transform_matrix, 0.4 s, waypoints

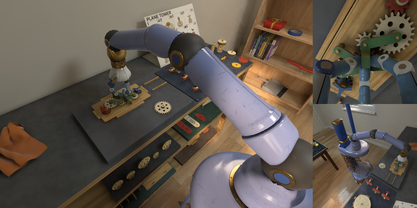R 676 -19 72, -3 5 -100, 100 -1 -3, 7, tips 0 -12 144, 12 9 146, -6 3 143. Base. Camera 162 329 606, 47 -53 -71, -75 -66 0
matrix: 0.013 0.999 -0.031 0.676 0.999 -0.011 0.048 -0.019 0.047 -0.032 -0.998 0.072; gripper: 0.007; thumb: 0.000 -0.012 0.144; index: 0.012 0.009 0.146; middle: -0.006 0.003 0.143
base: 0.000 0.000 0.000

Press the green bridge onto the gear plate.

matrix: 0.012 1.000 -0.026 0.678 0.999 -0.011 0.049 -0.019 0.049 -0.026 -0.998 0.075; gripper: 0.000; thumb: 0.000 -0.006 0.142; index: 0.002 0.001 0.140; middle: -0.002 0.001 0.140
